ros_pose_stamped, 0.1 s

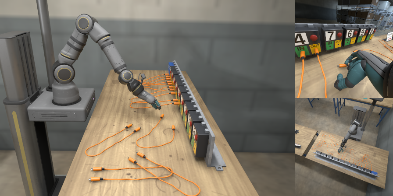R 530 -76 905, 44 38 -81, 58 -81 -7, 22, tips 14 16 91, 13 64 91, 5 36 62. Base. Camera 444 -1153 1422, 3 92 -40, 100 -3 3
pose: {position: {x: 0.5298, y: -0.0758, z: 0.9052}, orientation: {x: -0.910, y: -0.282, z: -0.278, w: 0.124}}
gripper: {position: 0.0218}
thumb: {thumb_x: 0.0137, thumb_y: 0.0155, thumb_z: 0.0906}
index: {index_x: 0.0134, index_y: 0.0637, index_z: 0.0913}
middle: {middle_x: 0.0052, middle_y: 0.0362, middle_z: 0.0624}
base: {forward: 0.0000, left: 0.0000, turn_left: 0.000}

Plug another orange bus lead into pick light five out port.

pose: {position: {x: 0.5209, y: -0.0849, z: 0.8966}, orientation: {x: -0.909, y: -0.287, z: -0.282, w: 0.107}}
gripper: {position: 0.0219}
thumb: {thumb_x: 0.0138, thumb_y: 0.0152, thumb_z: 0.0905}
index: {index_x: 0.0136, index_y: 0.0638, index_z: 0.0913}
middle: {middle_x: 0.0052, middle_y: 0.0364, middle_z: 0.0619}
base: {forward: 0.0000, left: 0.0001, turn_left: 0.000}
